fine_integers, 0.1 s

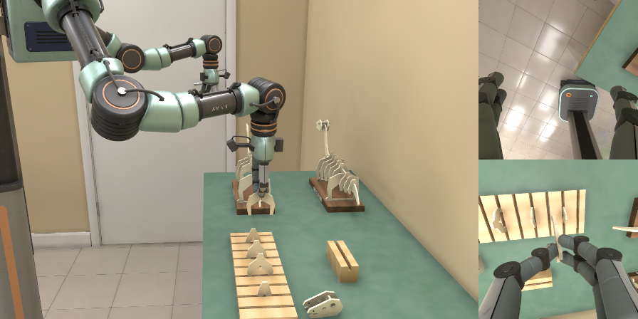R 440 -446 177, 5 11 -99, 43 90 12, 0, tips 0 -7 145, 12 8 146, -12 8 146. L 642 251 242, 0 0 -100, 0 -100 0, 126, tips 0 75 145, 12 -74 147, -12 -74 147. Base. Camera -89 -1280 568, 47 83 -30, 87 -49 1
43975,-44615,17674,6848,30308,1793,0,0,-734,14465,1152,791,14605,-1151,783,14582,64201,25087,24204,-31397,-9,34,12610,0,7514,14545,1151,-7407,14654,-1152,-7407,14654,0,0,0

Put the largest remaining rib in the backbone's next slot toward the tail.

47116,-38819,18411,6845,30315,1831,0,0,1185,13380,1151,-716,13878,-1152,-645,13871,64193,25086,24210,-31392,-10,24,12610,0,7516,14543,1152,-7410,14652,-1151,-7410,14652,5,2,3
